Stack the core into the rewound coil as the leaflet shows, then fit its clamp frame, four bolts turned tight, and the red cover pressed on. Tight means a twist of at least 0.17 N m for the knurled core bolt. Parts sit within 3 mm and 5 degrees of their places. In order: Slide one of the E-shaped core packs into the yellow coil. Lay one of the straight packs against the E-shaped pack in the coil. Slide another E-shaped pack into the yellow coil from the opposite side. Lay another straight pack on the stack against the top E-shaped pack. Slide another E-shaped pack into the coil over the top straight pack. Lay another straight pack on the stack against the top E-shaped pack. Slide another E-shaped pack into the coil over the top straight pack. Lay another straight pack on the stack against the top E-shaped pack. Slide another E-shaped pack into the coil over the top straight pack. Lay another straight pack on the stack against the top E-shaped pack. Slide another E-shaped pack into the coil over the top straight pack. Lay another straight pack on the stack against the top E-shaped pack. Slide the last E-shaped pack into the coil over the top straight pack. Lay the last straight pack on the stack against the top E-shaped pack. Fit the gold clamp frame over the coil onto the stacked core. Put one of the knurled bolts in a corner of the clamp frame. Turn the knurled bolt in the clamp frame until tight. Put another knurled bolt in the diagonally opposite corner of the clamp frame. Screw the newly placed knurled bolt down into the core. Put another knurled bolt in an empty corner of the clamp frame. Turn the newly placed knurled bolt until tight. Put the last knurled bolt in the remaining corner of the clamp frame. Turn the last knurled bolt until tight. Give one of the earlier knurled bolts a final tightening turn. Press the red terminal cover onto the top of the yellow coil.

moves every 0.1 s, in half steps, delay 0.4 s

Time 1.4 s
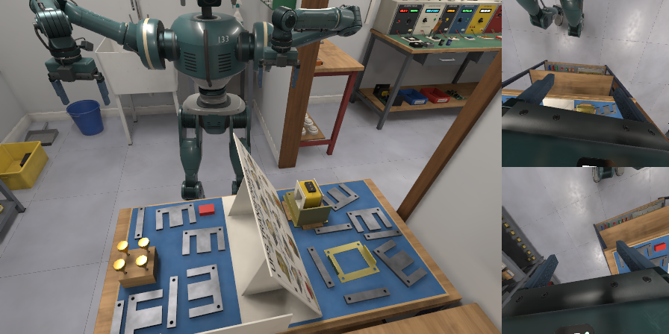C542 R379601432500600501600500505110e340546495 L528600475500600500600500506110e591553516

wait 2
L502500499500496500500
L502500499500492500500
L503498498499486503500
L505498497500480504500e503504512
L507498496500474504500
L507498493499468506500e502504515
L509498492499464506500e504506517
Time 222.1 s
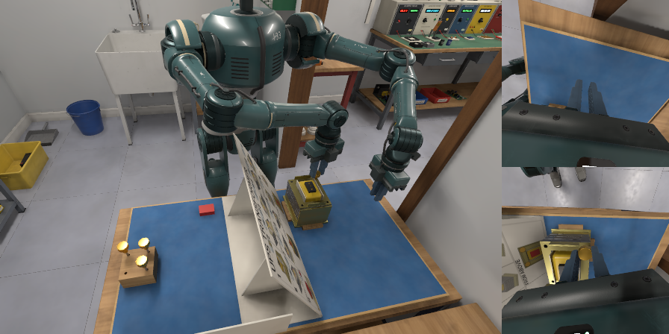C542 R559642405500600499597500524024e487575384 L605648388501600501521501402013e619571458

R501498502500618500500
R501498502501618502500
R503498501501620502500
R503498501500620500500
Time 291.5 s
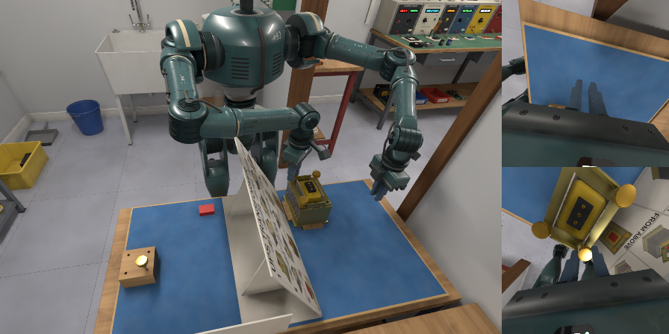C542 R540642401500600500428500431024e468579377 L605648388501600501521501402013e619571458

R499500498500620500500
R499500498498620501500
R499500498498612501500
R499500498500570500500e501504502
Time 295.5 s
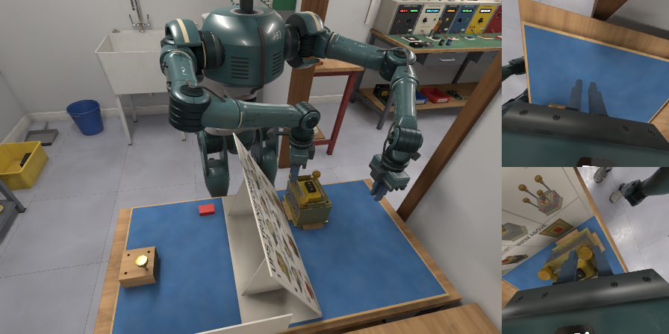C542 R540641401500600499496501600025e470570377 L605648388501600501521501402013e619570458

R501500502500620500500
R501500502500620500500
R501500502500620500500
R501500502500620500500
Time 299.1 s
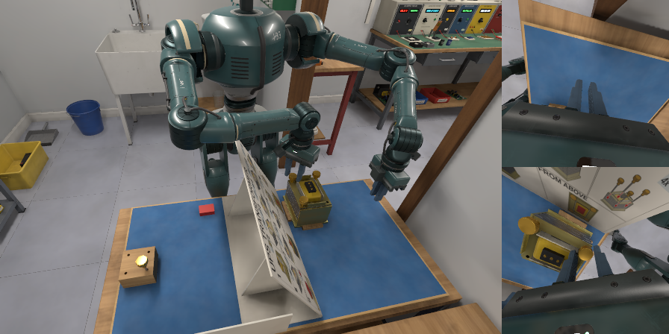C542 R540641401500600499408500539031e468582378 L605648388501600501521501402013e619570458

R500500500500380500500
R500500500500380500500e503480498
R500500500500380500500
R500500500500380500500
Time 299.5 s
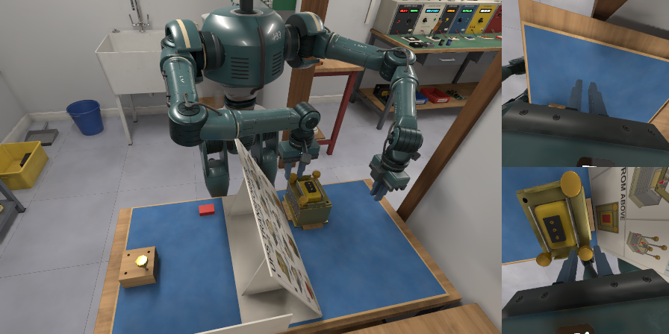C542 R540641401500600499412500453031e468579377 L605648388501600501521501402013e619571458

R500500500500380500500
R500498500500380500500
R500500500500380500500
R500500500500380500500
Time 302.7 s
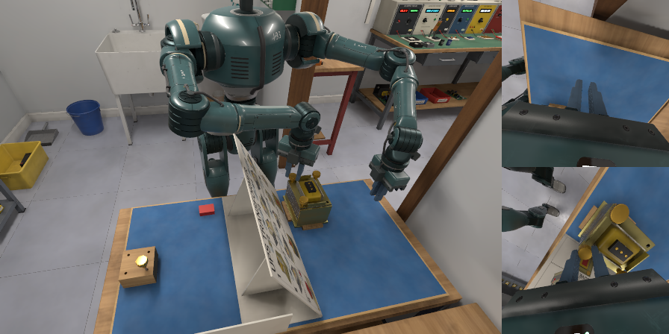C542 R539641401499600499576500435024e469574377 L605648388501600501521501402013e619570458

R503500501499620498500
R503500501499620498500
R504500500499620498500e500504500
R503500498497620499500
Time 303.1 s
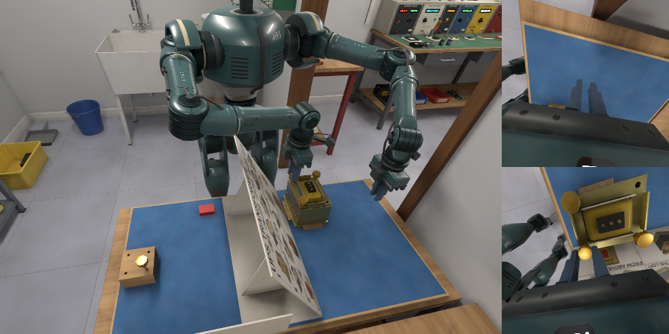C542 R539641401499600500497500400024e469576377 L605648388501600501521501402013e619570458

R503500498497620499500
R502500499497620499500
R501500497500620500500
R501500497500622500500
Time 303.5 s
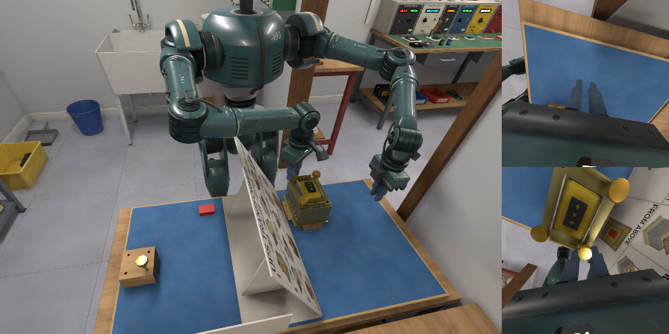C542 R539642401500600500421500439024e469578377 L605648388501600501521501402013e619571458

R501500497500622500500
R501500497498620501500
R499500498498610501500
R499500498498572501500
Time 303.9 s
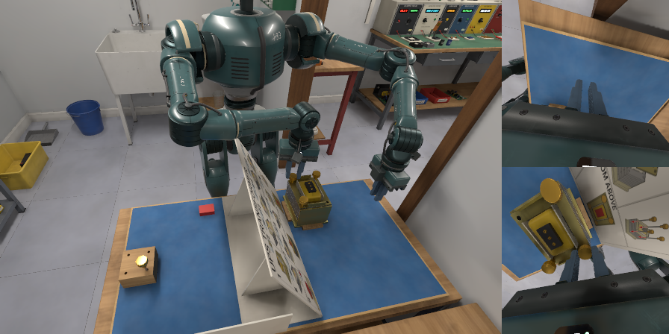C542 R540642401500600500406500534024e468581378 L605648388501600501521501402013e619571458

hold
R499500498500504500500
hold
R499500498500500500510
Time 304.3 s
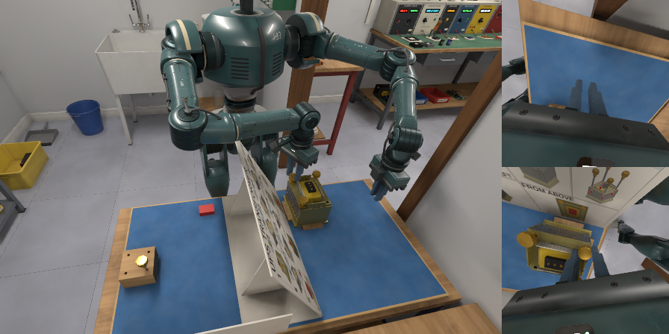C542 R540641401500600499444500583024e468583378 L605648388500600501521501402013e619571458

R499500498500498500507
R499500498500488500500
R498500501500446500500
R498500501500404500500
R500500500500384500500
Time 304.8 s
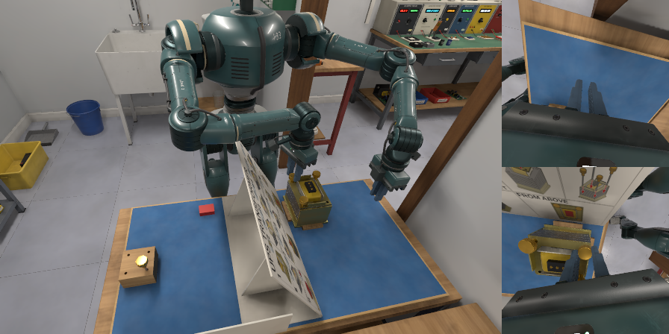C542 R540641401500600499446500584031e468584378 L605648388501600501521501402013e619571458

R502500499500380500500
R501500502500380500500
R501500502500380500500
R500500500500378500500e503480498
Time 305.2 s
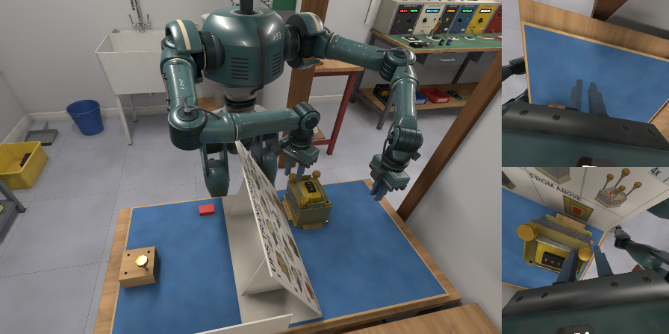C542 R539641401500600499408500540031e468582378 L605648388501600501521501402013e619571458

R500500500500380500500
R500498500500380500500
R500500500500382500500
R500500500500380500500
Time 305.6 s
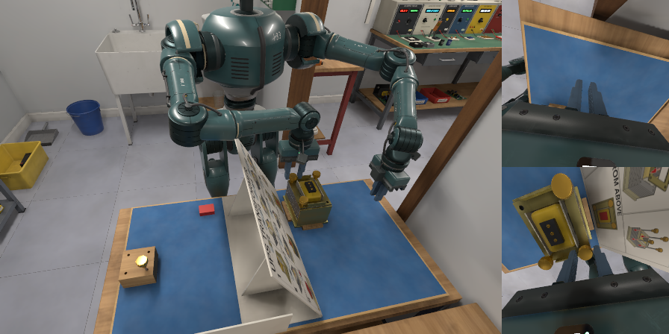C542 R540642401500600499407500464031e468578377 L605648388501600501521501402013e619571458

R500500500500380500500
R500500500500382500500
R500500500500382500500
R500500500501380502500
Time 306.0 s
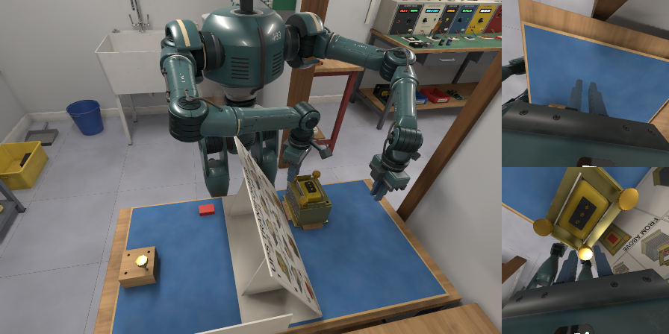C542 R540642401500600499470499405031e469576377 L605648388501600501521501402013e619571458

R500500500501380502500
R502500499500380500500
R500500500500380500500
R500500500500380500500e502484499
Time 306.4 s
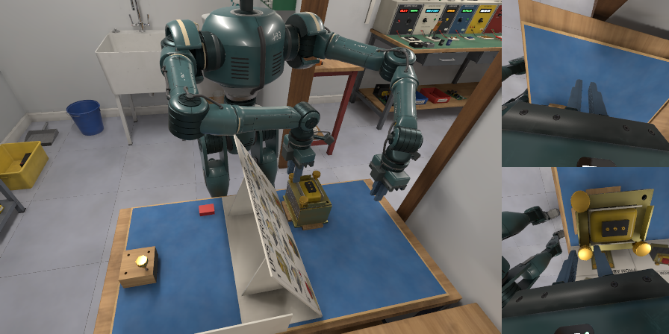C542 R540642401500600499555499417031e469574377 L605648388501600501521501402013e619571458

R500500500500380500500
R500498500500380500500
R500498500500378500500
R500500500500382500500
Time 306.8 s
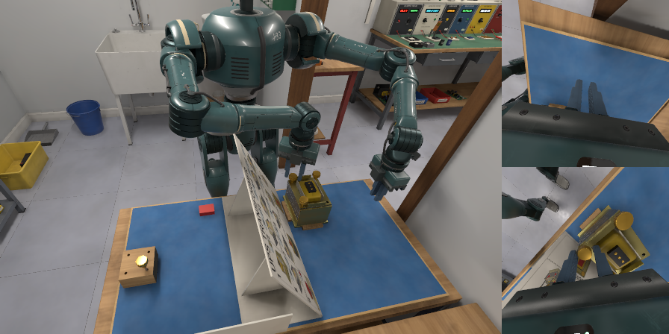C542 R540642401500600499600500490031e470572377 L605648388501600501521501402013e619571458

R500502500500380500500
R500500500500380500500
R500500500500388500481
R500500500498432501500
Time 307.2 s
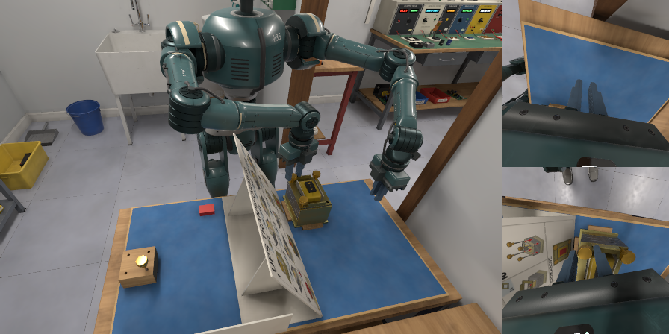C542 R540641401500600499570500571031e470571377 L605648388501600501521501402013e619571458

R500500500498486501500
R500500500500548500500
R500500500500596500500e500496500
R500500500500616500500
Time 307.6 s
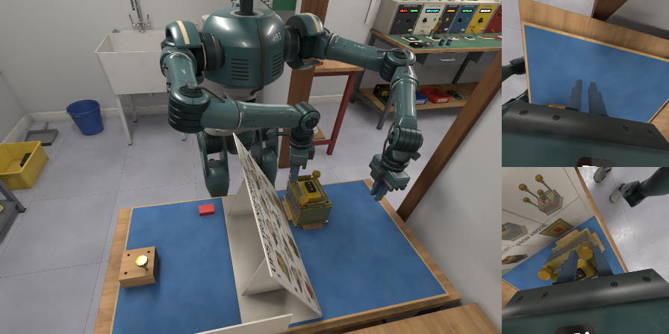C542 R540642401500600500495501600026e470570377 L605648388501600501521501402013e619571458

R500500500500620500500
R500500500500620500500
R500500500500620500500
R501500502500618500500
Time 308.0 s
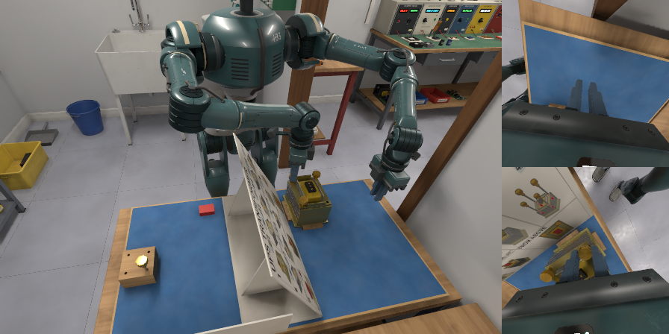C542 R539642401500600499548501588024e470570377 L605648388500600501521501402013e619570458

R501500502500620500500
R501500502499620498500
R501500502499618498500
R501500502500620500500
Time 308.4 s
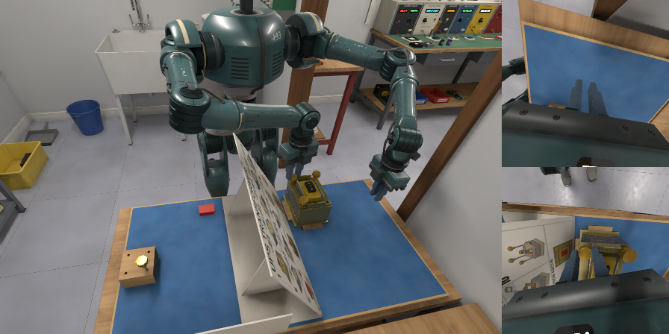C542 R539642401499600499598501518024e470572377 L605648388501600501521501402013e619571458

R501500502499620498500
R503500501499620498500
R503498501499620498500
R502500499499622498500
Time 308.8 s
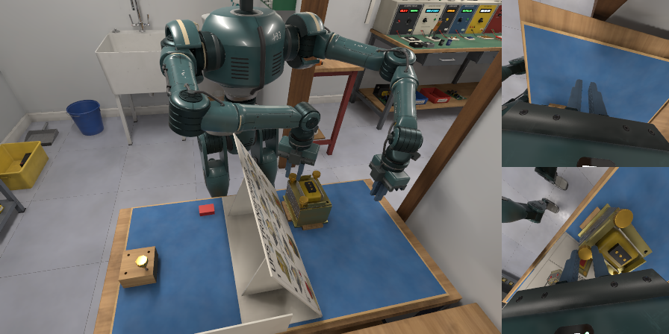C542 R539642401499600499583500444024e470573377 L605648388501600501521501402013e619571458

R502500499499622498500
R502500499499622498500
R502500499499622498500
R500500500500622500500e497502499
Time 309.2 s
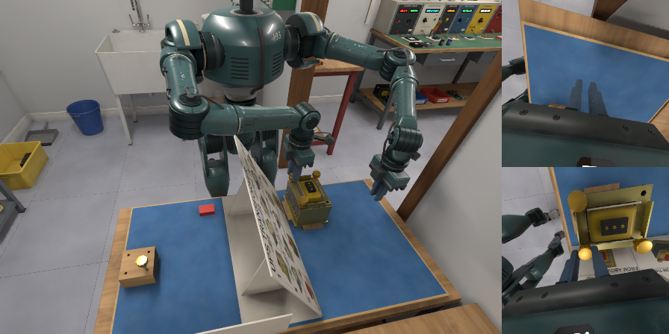C542 R539642401499600499509500400024e469576377 L605648388501600501521501402013e619571458

R498500501500620500500
R500500500500622500500
R500500500500622500500
R500500500500624500500
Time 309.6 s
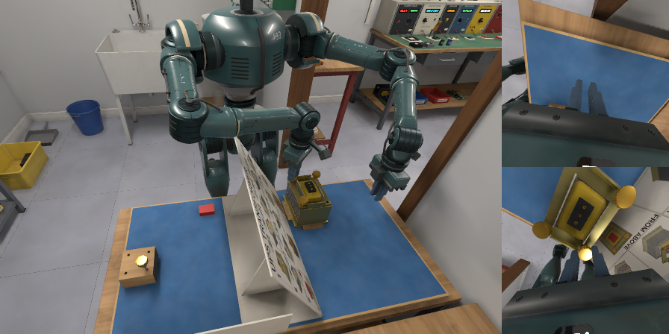C542 R540642401500600499428500430024e469578377 L605648388501600501521501402013e619571458

R500500500500624500500
R500500500500622500500
R500500500500614500500
R500500500500572500500
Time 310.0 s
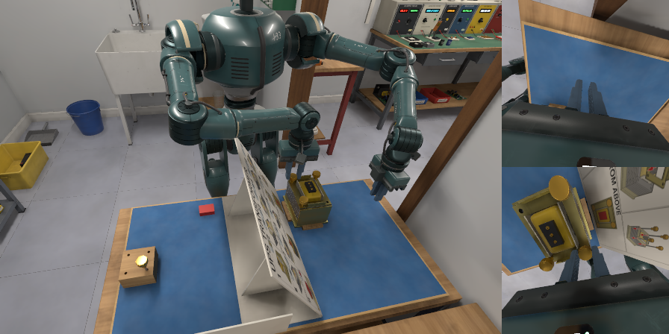C542 R540642401500600499401500511024e468580377 L605648388501600501521501402013e619571458

R500500500500528500500
hold
hold
R500500500500502500510
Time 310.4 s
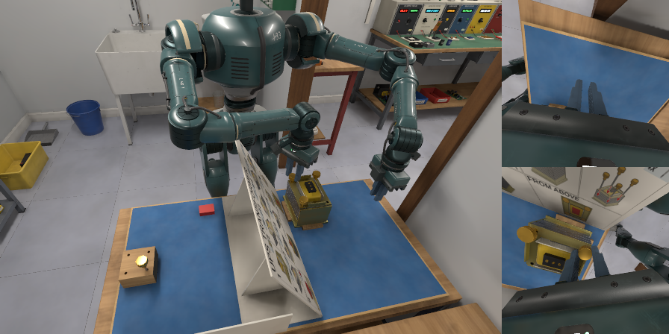C542 R540642401500600499441501581024e468583378 L605648388501600501521501402013e619571458

R500500500500502500509
hold
hold
hold
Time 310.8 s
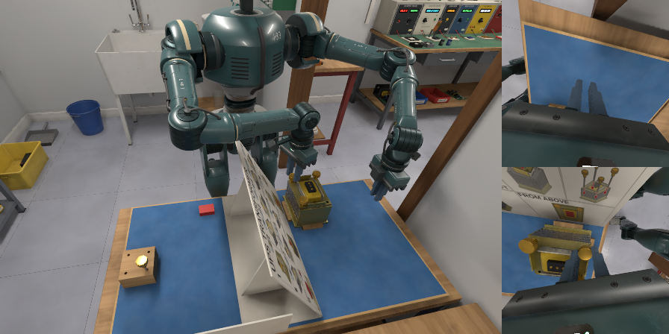C542 R540642401500600499445500584026e468583378 L605648388501600501521501402013e619571458

hold
R499478498
R493456497500498500503
R477442491500494500500
R459438484500490500500
R440424472500486500500
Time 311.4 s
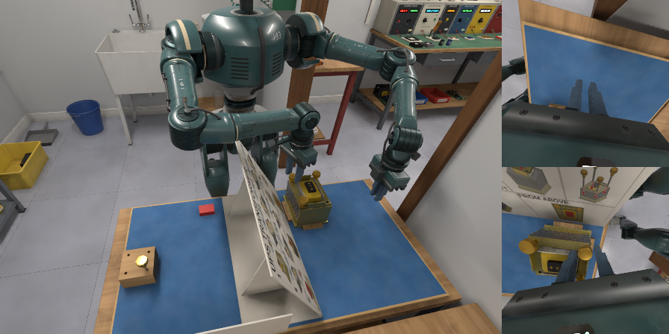C542 R539641401500600499446500584033e468582378 L605648388501600501521501402013e619571458

R427414468500482500500
R422410467500480500500
R419410466501478502500
R418412464501478502500e418442505
